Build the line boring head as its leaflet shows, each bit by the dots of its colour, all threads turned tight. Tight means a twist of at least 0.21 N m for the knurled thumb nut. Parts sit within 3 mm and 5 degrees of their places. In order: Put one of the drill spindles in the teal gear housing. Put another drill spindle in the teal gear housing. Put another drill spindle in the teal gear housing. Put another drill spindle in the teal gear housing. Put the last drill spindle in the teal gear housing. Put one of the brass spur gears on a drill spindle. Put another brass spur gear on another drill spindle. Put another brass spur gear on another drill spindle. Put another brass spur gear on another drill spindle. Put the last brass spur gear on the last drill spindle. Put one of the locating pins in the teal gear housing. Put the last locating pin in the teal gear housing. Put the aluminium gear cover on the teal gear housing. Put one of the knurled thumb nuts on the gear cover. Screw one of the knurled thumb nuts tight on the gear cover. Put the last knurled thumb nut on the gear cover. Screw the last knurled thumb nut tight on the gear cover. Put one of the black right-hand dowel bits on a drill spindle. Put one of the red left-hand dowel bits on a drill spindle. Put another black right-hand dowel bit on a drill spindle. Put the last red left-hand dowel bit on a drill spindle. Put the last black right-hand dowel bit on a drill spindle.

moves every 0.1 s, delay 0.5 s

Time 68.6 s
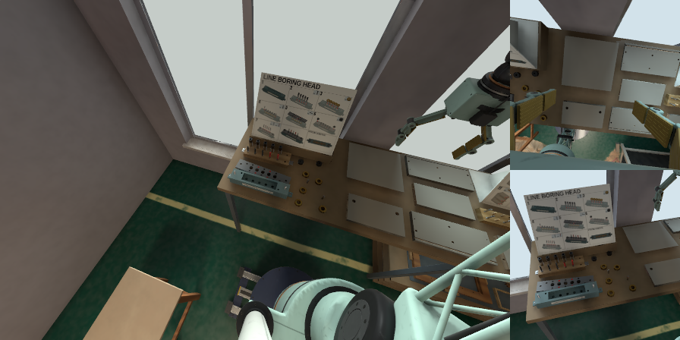C557 R655628356500600500594500467176e605457293

hold
B500497500
B500488500
B500475500
B500463500
B500454500
B501447500
B501442500
B500440499
B500441499
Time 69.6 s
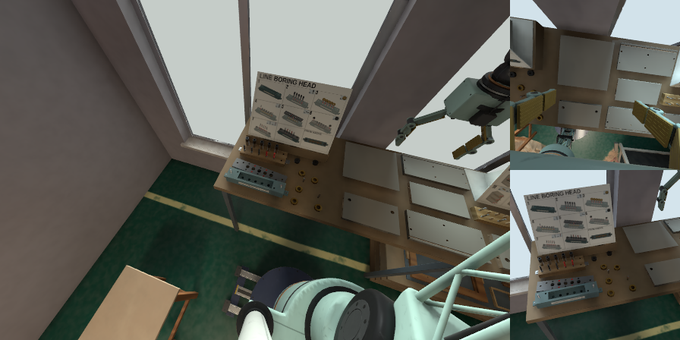C557 R655628356501600500594499467176e604457294

B500444500
B500450500
B501457500
B501467500
B500478500
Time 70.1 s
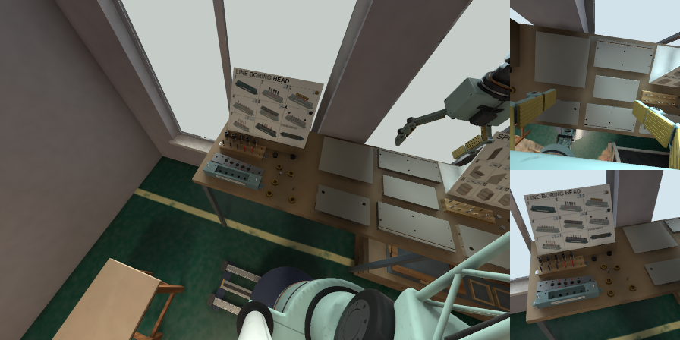C557 R655628356500600500594500467176e602457294

B500490500
hold
hold
hold
hold
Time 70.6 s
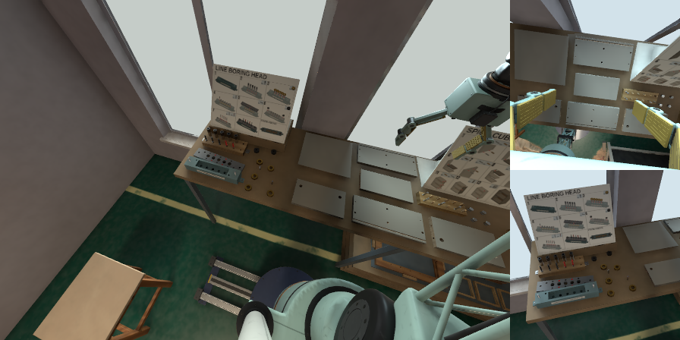C557 R654628356499600500594501467176e604457293

hold
R489499502500497500500
R477498504500493500500
R463496507500490500500
R454495509500487500500
R448495510500485500500
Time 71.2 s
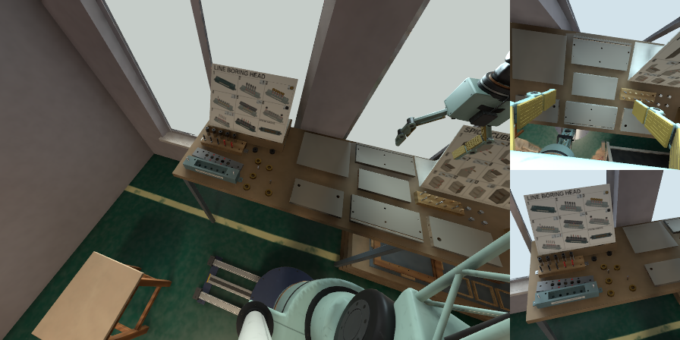C557 R655628356500600500594500467176e605457293

R447494510500485501500
R448494509500485502500
R448495510500485502500
R447495510500486502500
R447495510500485502500
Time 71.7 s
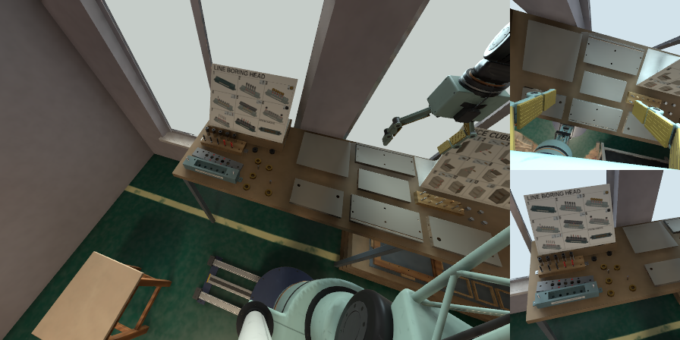C557 R640627359501600500598499481176e597454293

R448495510500485503500
R447494510500485503500
R447495510500485503500
R447495510500485503500
R447495510500486503500
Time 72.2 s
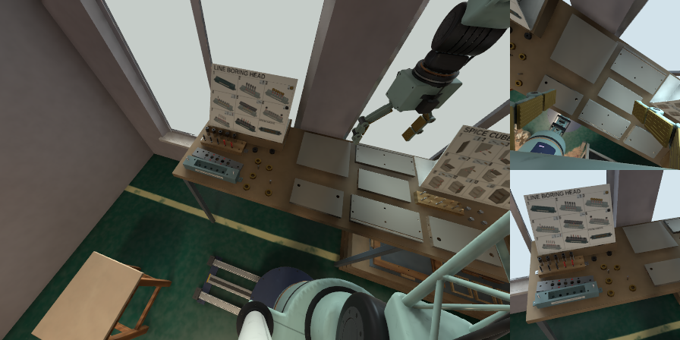C557 R611624364502600500600498510176e581450293

R447495510500485503500
R447495511500485503500
R448495511500485503500
R447495510500485503500
R447495510500485503500
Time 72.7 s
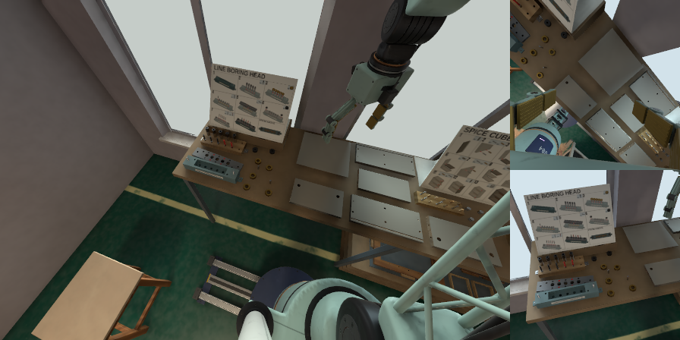C557 R582621369502600500593498538176e566448292

R447495511500485502500
R447495511500486502500
R447495510500486503500
R448495510500485503500
R447495511500485503500
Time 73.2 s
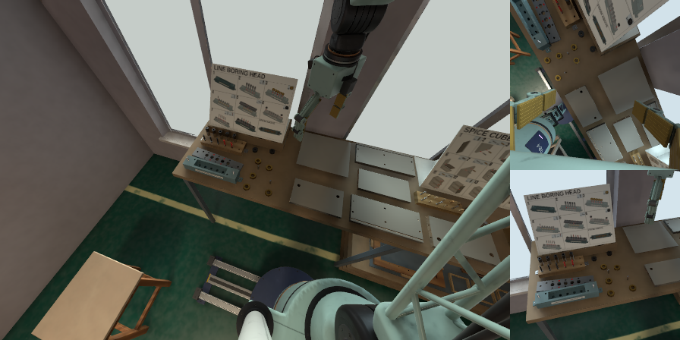C557 R554618375502600500578498562176e553448293

R460496508499489503500
R481499504500495502500
R497501501
hold
R501500501500500502500
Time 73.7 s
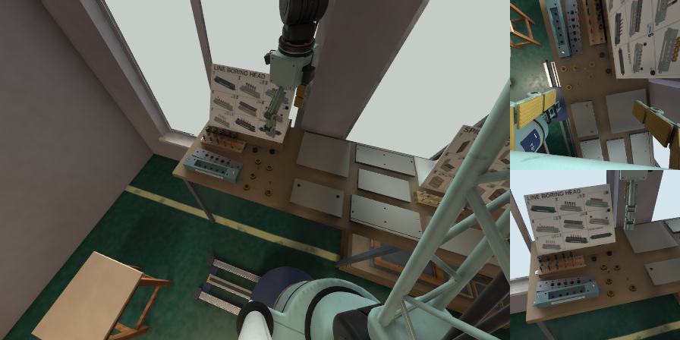C557 R525615380502600500558498582176e540450296

R500500501
R500500500
R499501500500500500460
R492505505500500501460
R482511512500499501460
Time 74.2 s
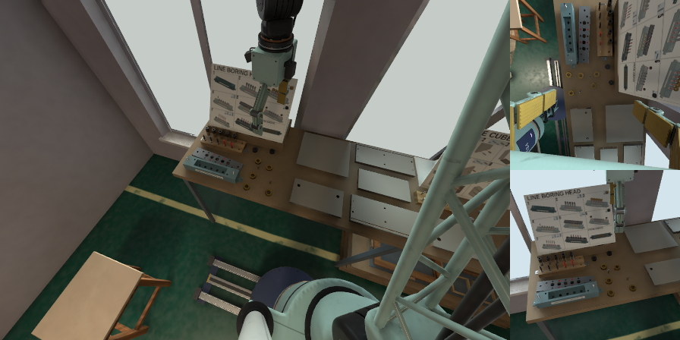C557 R514614382501600500549499587176e536451297

R470518519500498500460
R462523523500497500460
R459525525500497500460
R459526526501497501460
R458526526502497502460
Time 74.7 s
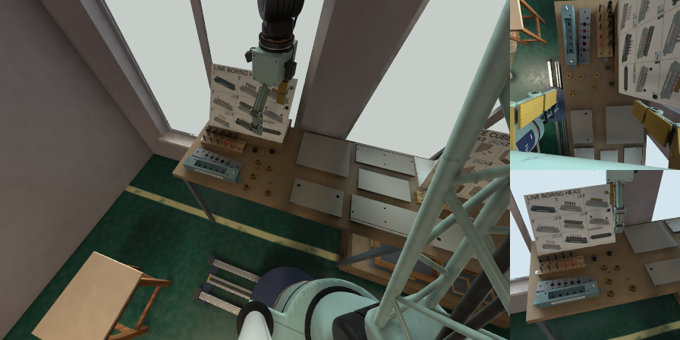C557 R513615383500600500549500587170e535451299

R458526526502498502460
R458526526502498501460
R457526526502497501460
R457526527502497502468
R458525526502497502500
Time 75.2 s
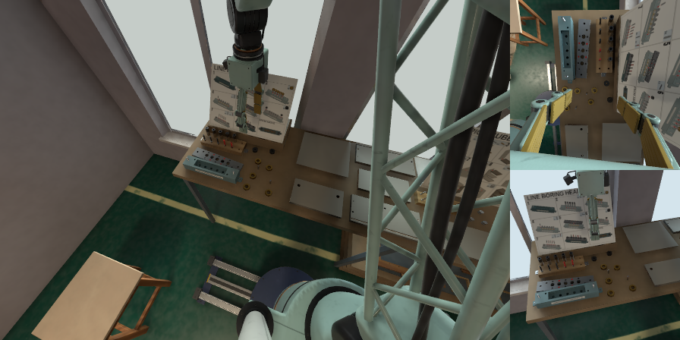C557 R494627395501600498545501589107e523463314

R458525526502497502500
R457526527502497502500
R458527527502497502500
R459527526503497502500
R459526525503498502500
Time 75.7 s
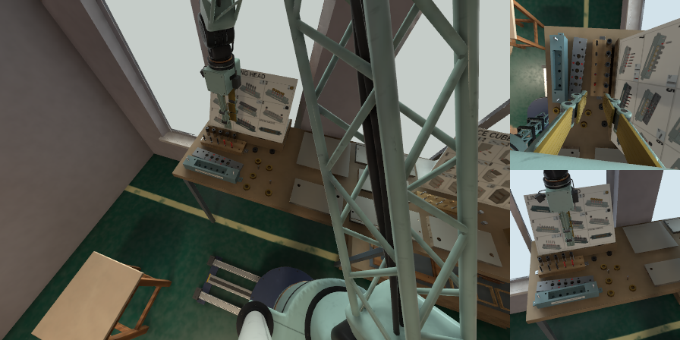C557 R471641409501600498540501592035e507479330

R462526524502498502500
R472524518502498502500
R483519511
R493509505
hold
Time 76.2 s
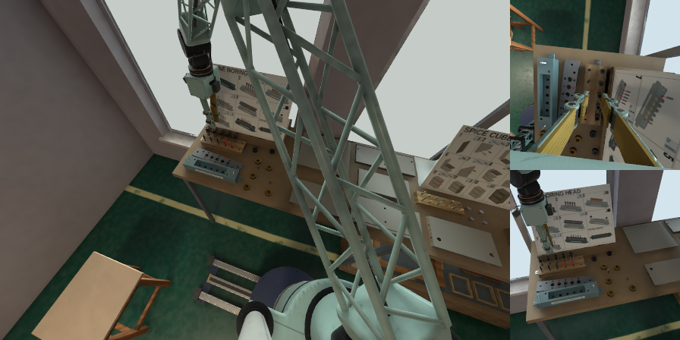C557 R448655423501600498535502594032e492500342

hold
hold
hold
hold
hold
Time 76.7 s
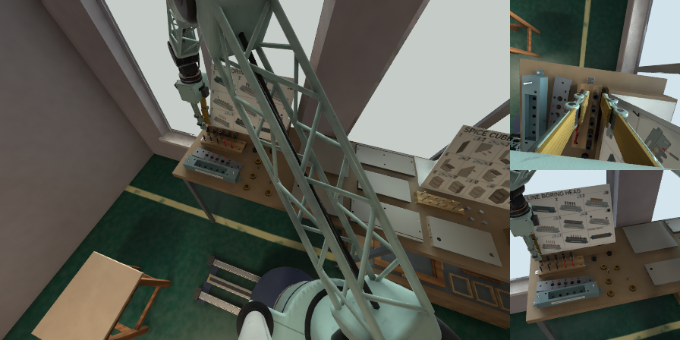C557 R435666431501600498533501594032e483515348

R500500501
hold
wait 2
R499508500
R499516500
R500520500
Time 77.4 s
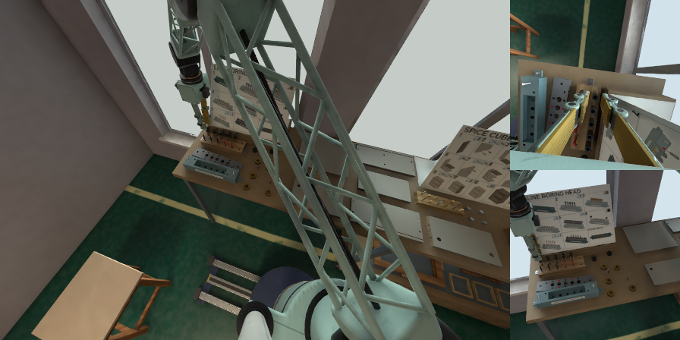C557 R435666432499600500533500594032e484513348

R501516500
R500509499
hold
R500499500
R500500501500500500468
hold
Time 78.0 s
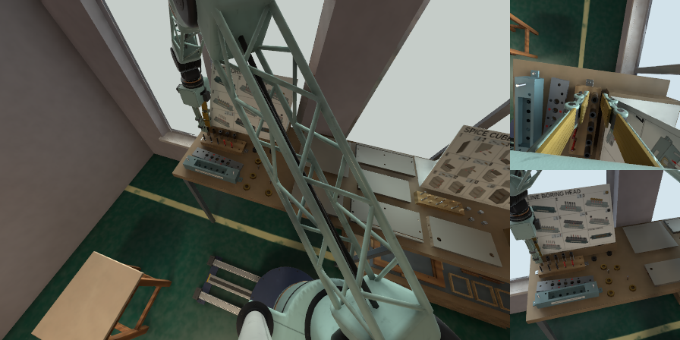C557 R435671432500600500533501594032e483517349

R500500500
hold
R500498500
R500488500
R500475499
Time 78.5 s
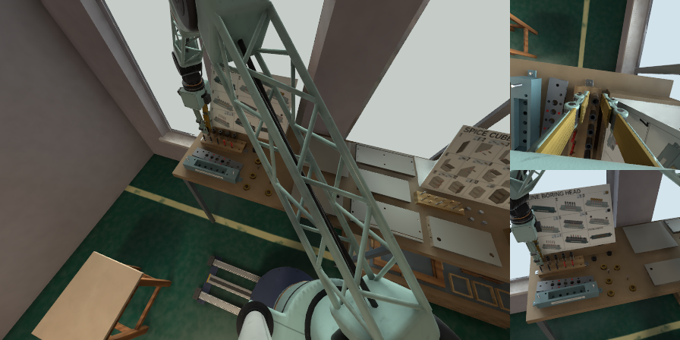C557 R435674432500600500533500594031e483518350

R500461495
R500455489
R498462475
R497476461
R495493451
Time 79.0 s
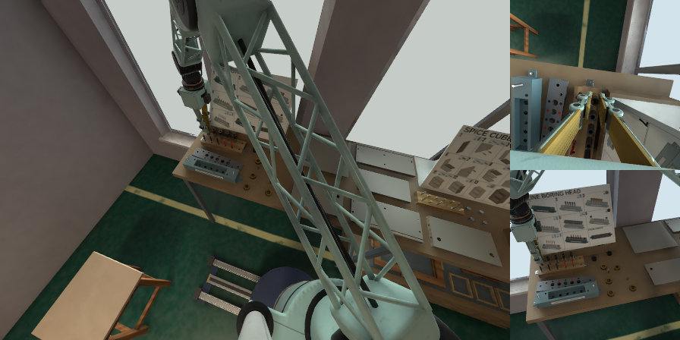C557 R435672431499600500533500594017e483517349

R495502446
R495507444
R496507444
R495507446
R495508450
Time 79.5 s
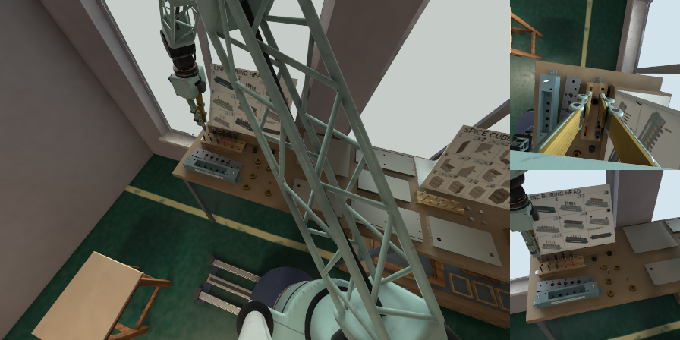C557 R434653421499600501533500594017e486500338

R497510461
R498513476
R499518489
R499520497
R500515501
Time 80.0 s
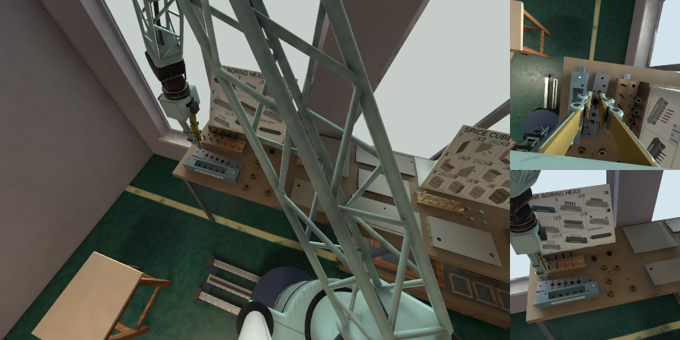C557 R432656392499600502533499594017e482488324

R500507501
R500502500
R500502500
R500503500
R500502500
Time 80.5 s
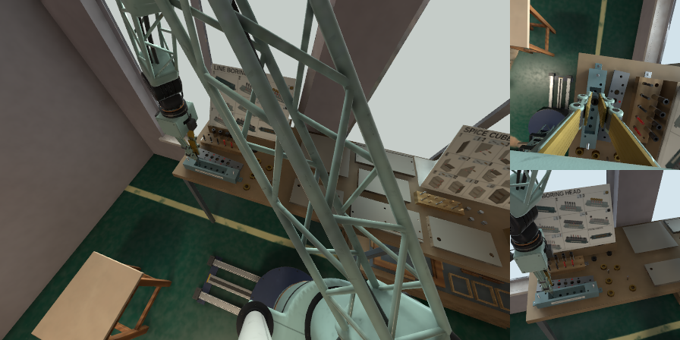C557 R431664380500600500533500594017e478488321

R500501500
hold
hold
R500501500
R500503499
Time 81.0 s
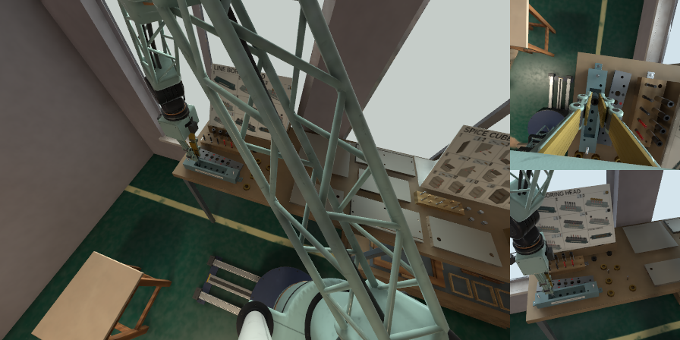C557 R431667380500600499533501594017e477490323

R500508499
R500512500
R500514500
R500512500
R500506500
hold
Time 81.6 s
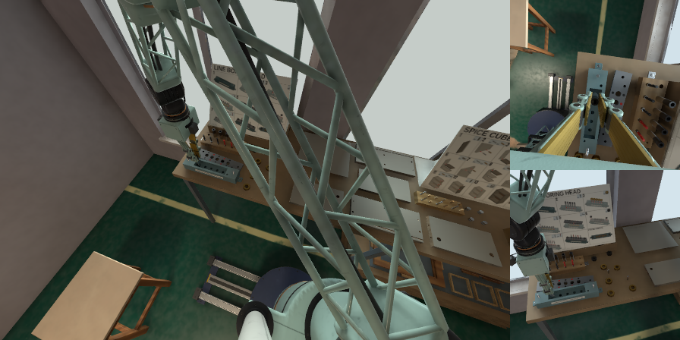C557 R431668380500600500533501594017e477491323

hold
R500501500500500500513
hold
hold
hold
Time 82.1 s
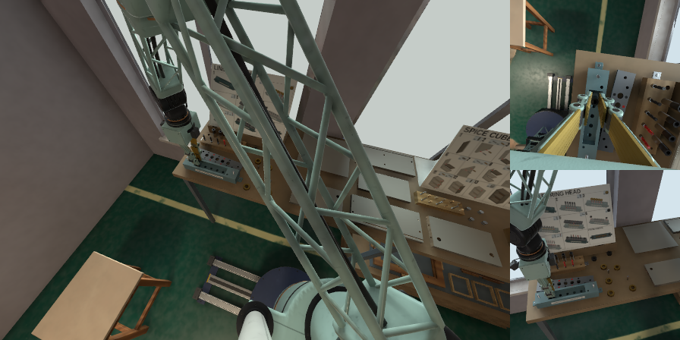C557 R431674380500600500533501594017e475494325

R500498500
R500490500
R501480500
R501472500
R501471502
R502480510
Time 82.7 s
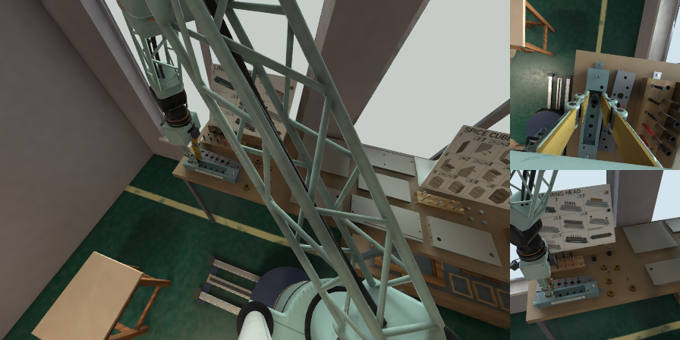C557 R431674380500600500533501594030e475494326

R505492519
R509501532
R512503542500499500500
R514503547
R514503548
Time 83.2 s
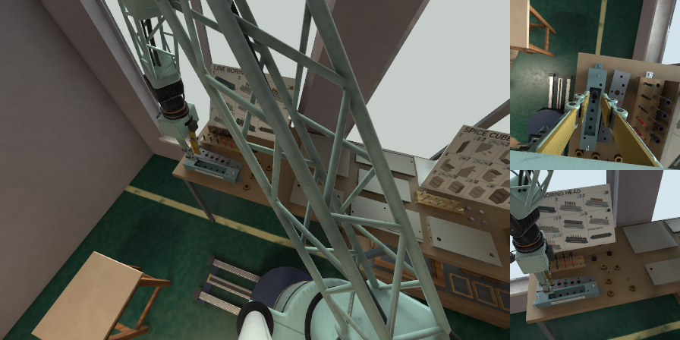C557 R431663380499600500533500594031e478488321

R514503548
R514504549
R513505547
R512507543
R509509531
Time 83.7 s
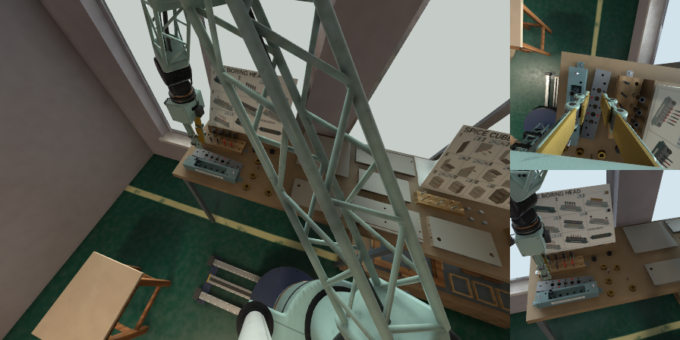C557 R436661398499600499532501595031e483493330

R505510519
R502506508
R501502502502500499500
hold
R499500500
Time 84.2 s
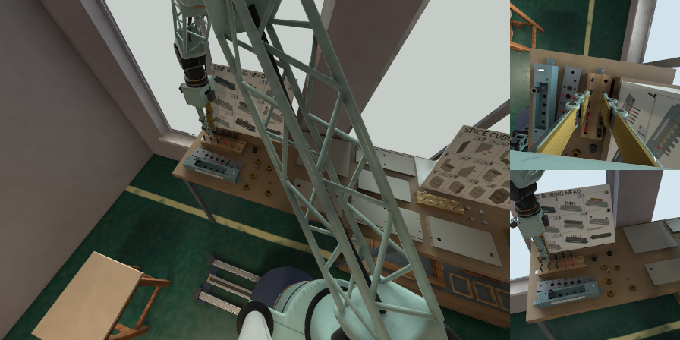C557 R443664423499600498532502595031e488505344

R500502500
R500508500
R500516500
R499519500
R499516499
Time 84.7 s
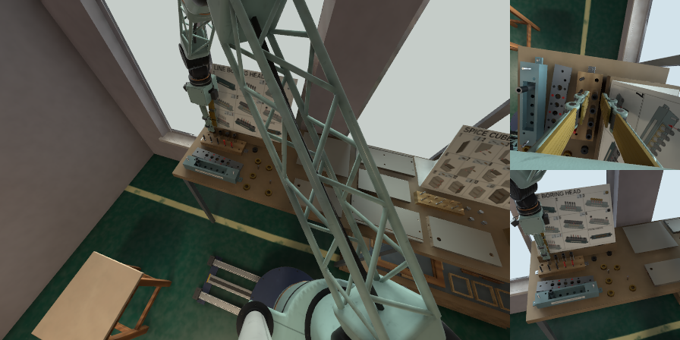C557 R445666429500600499532501595031e489509347

R500509499
R500504500
hold
R500500500501500500470
hold
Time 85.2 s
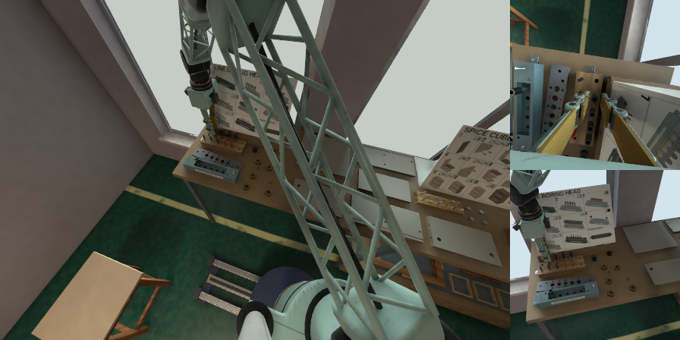C557 R445672428500600499532500595031e488512349

hold
hold
hold
hold
hold
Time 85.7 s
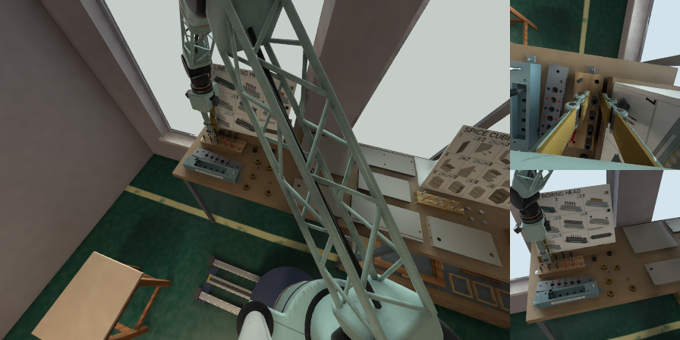C557 R445674428500600500532500595031e487513349

hold
R500498500
R500490500
R500478499
R500464497
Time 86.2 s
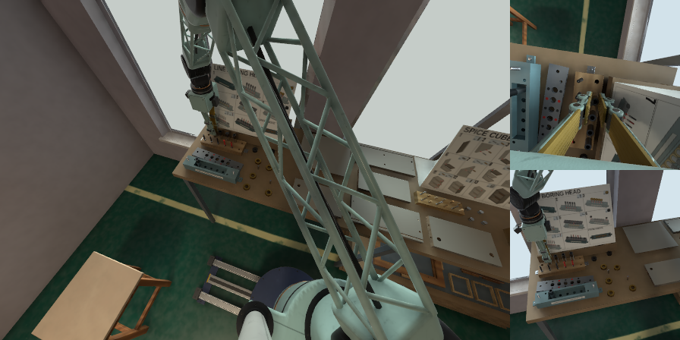C557 R445674428500600501532499595018e487513349

R499456492499500500500
R498460480
R496471468
R494486456
R494497449
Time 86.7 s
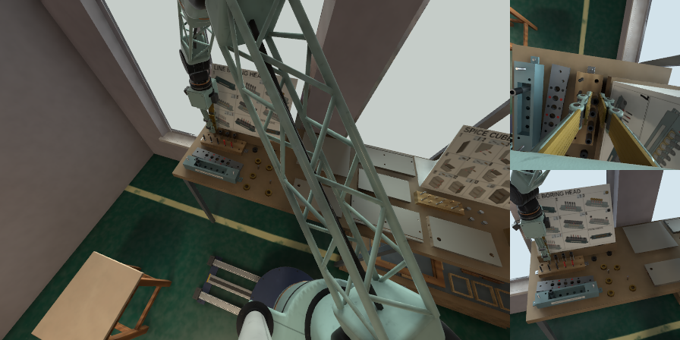C557 R445668428500600501532499595017e488510348

R494504448
R494505448
R494505448
R495506449
R495505456
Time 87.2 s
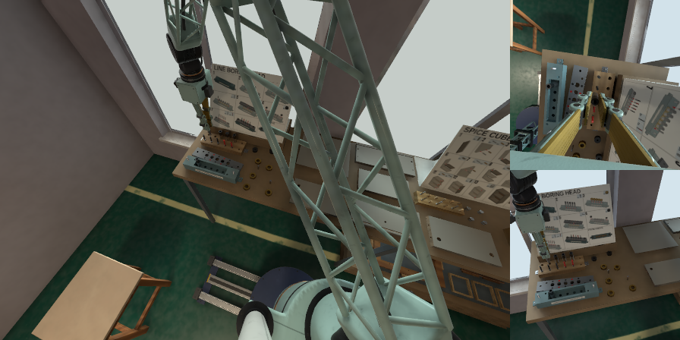C557 R443653412500600502532498595017e490493335

R496506466
R498515481
R499524493
R499527500
R500522500
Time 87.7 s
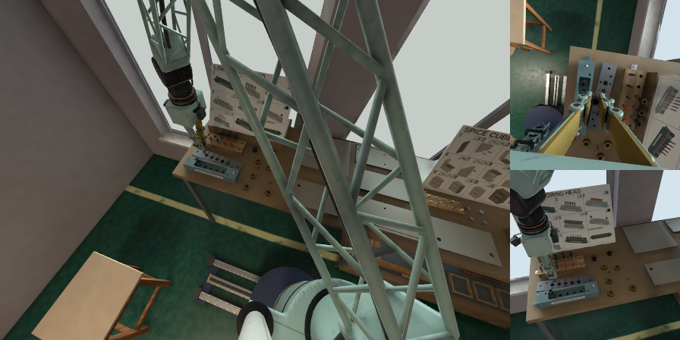C557 R440656384500600502532498595017e486483322

R500511500
hold
hold
R501500500
hold
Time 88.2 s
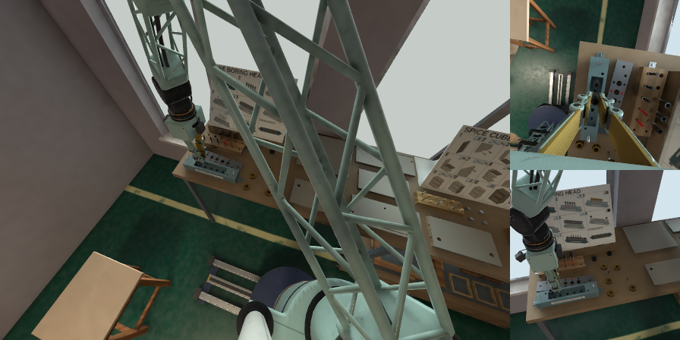C557 R439666377501600499532501595017e481486321

hold
hold
R500500499
hold
hold
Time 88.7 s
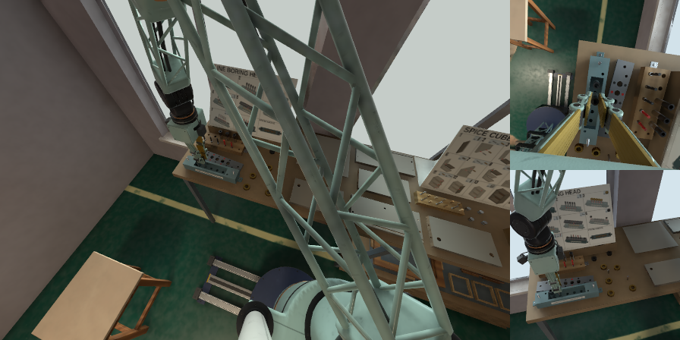C557 R439668377500600500532500595017e480487323

hold
R499501501
R499504501
R500508501
R500512500
R500513500
R500511500
R500506500
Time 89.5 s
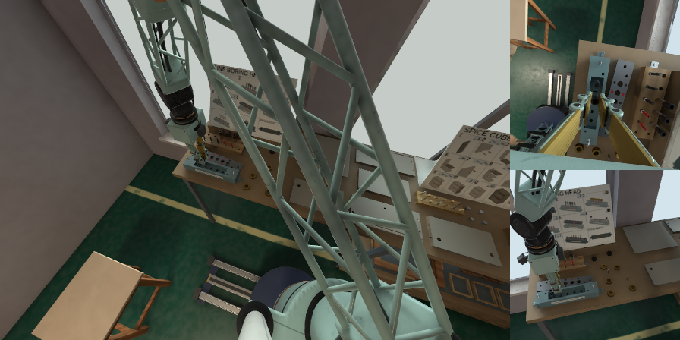C557 R439668377500600500532500595017e480488323

hold
hold
R500501500500500500513
hold
hold
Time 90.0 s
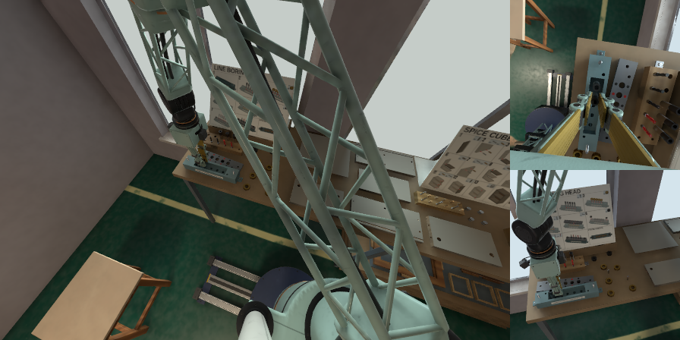C557 R439674377500600500532500595017e478491325

hold
R500495500
R500486500
R500475500
R500469500
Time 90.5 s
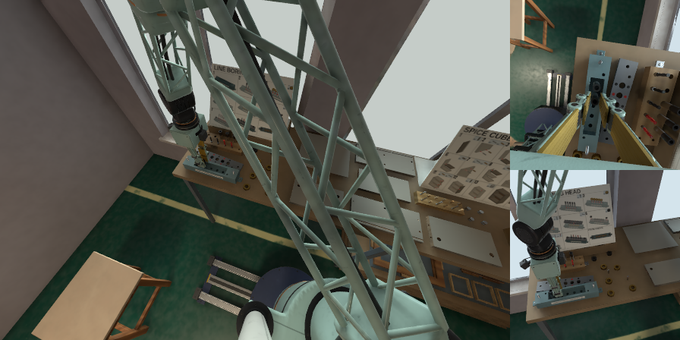C557 R439675377500600500532500595030e478492325

R502473505
R505485513
R508496525
R511501537
R514503545
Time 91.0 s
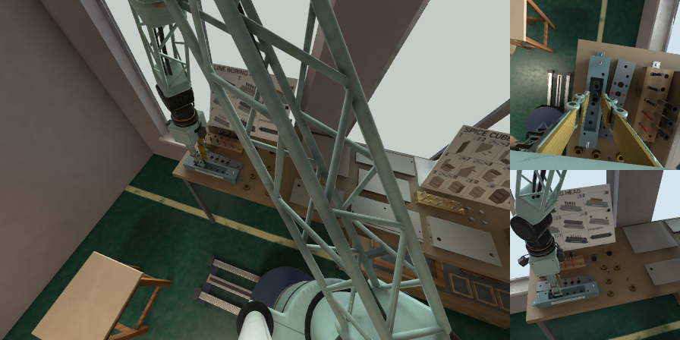C557 R439669377500600500532500595031e480488323

R516503548
R516503548
R515503548
R515504547
R515505546
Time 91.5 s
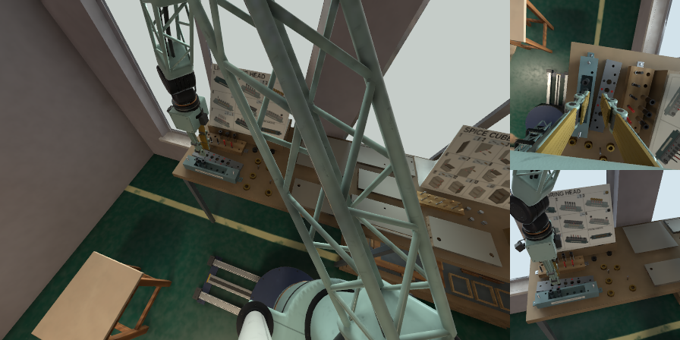C557 R442661387500600500532500595031e485486325

R512508537
R508510525
R504509513
R502504505
hold
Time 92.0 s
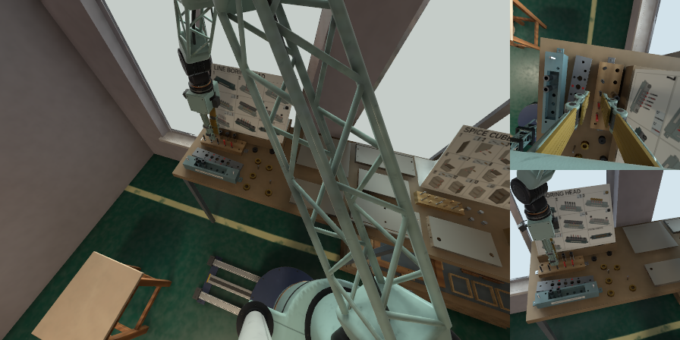C557 R450663413500600498532502595031e492497340

hold
hold
hold
R500508500
R500516500
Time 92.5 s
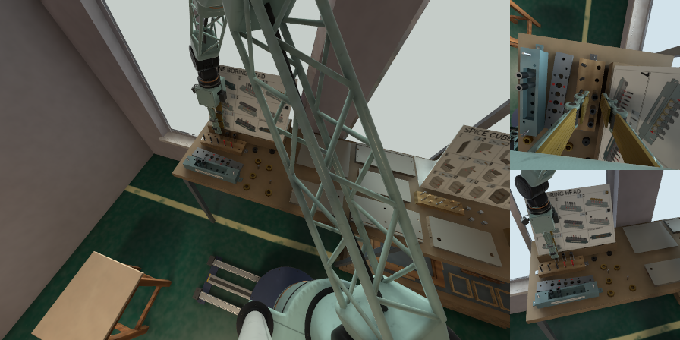C557 R454667425500600499532501595031e494504347

R499520500
R499516500
R500509500
hold
hold
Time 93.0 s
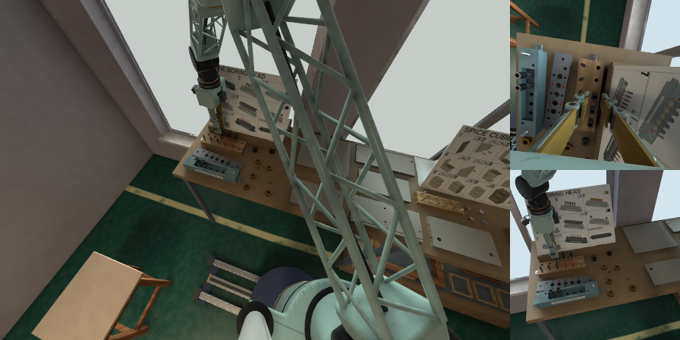C557 R454667425500600500532500595031e494504347

R500499499500500500470
hold
R500500500
hold
hold
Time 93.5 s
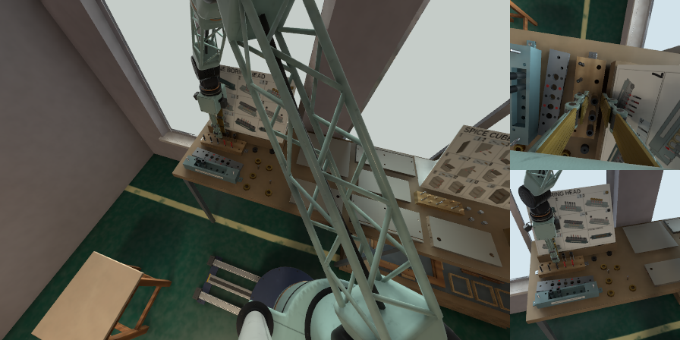C557 R454675425500600500532500595031e492509349

hold
R500499500
R500490500
R500478500
R499464497
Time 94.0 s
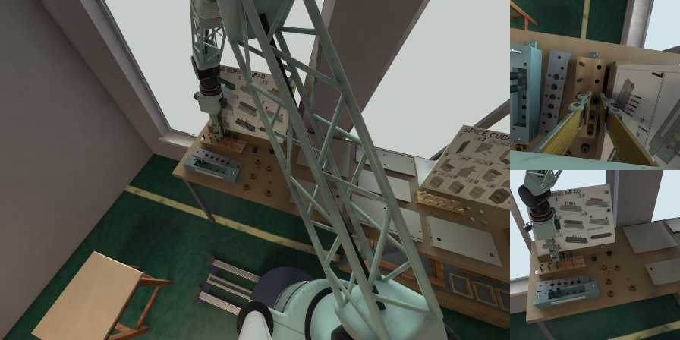C557 R454674425500600500532500595017e492508349

R498456493
R497460480
R495472467
R493487457
R492497451
R492504449
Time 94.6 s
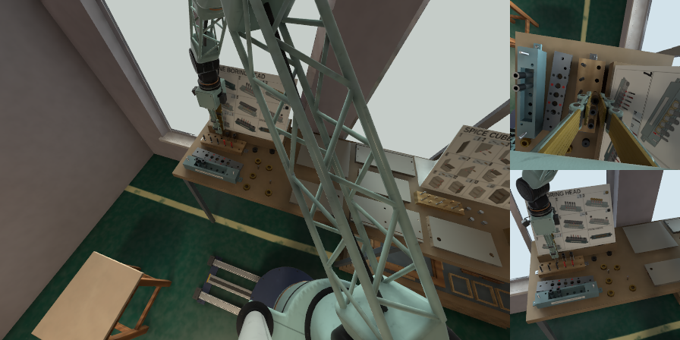C557 R454666425500600501532500595017e494503345

R492505448
R492505448
R493505450
R494505457
R495507466
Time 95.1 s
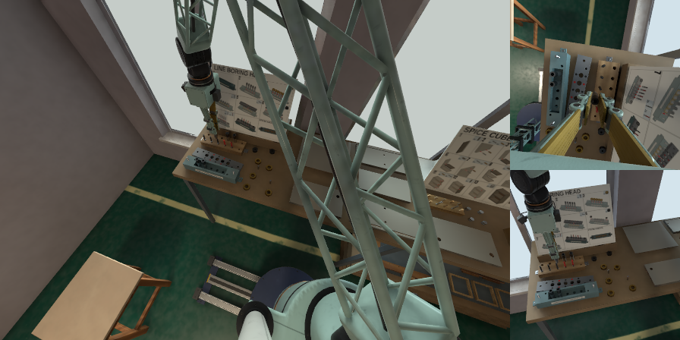C557 R451653406500600502532498595017e494487331

R497516481
R499525493
R499527499
R499522500500500501500
R500511500
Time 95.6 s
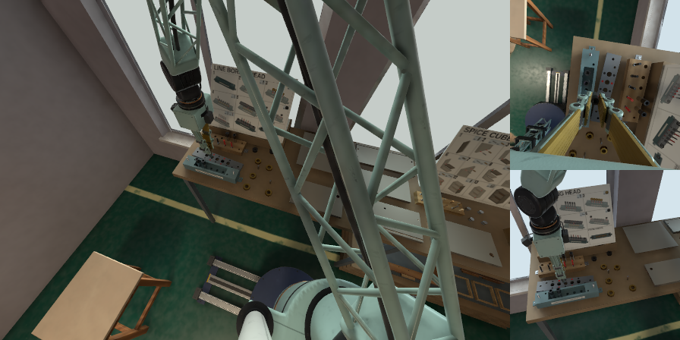C557 R447656380500600502532498595017e489479319

hold
hold
hold
R500502500
R500504500
